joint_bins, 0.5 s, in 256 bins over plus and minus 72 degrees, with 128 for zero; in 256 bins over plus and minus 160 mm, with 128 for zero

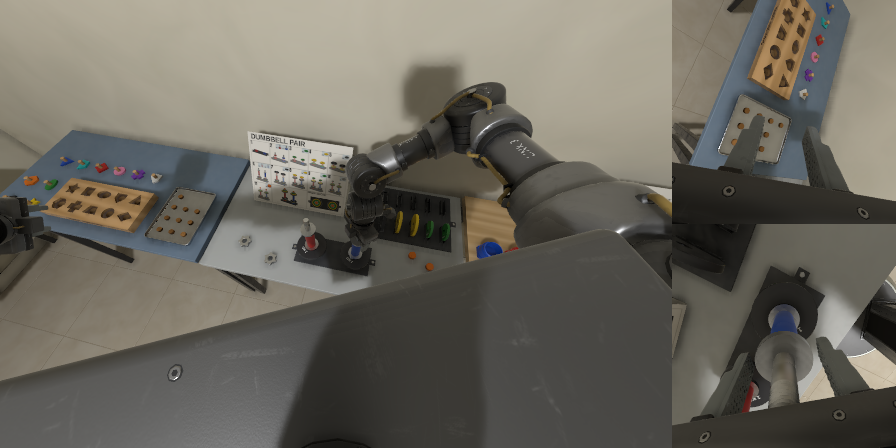R joints 77 21 -116 111 -65 -22 74, 389 -156 190, 0 0 -100, -97 -25 0, 64. L joints 79 83 -92 106 -41 -34 1, 538 609 393, 65 28 -71, 76 -25 60, 40. Torso joints 929. Base. Head -14 62. Camera 113 -15 860, 46 -11 -88, -24 -97 0

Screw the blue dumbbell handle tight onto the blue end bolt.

135 124 117 129 138 131 28 149 128 128 128 128 128 128 128 93 128 128 128 128 128 128
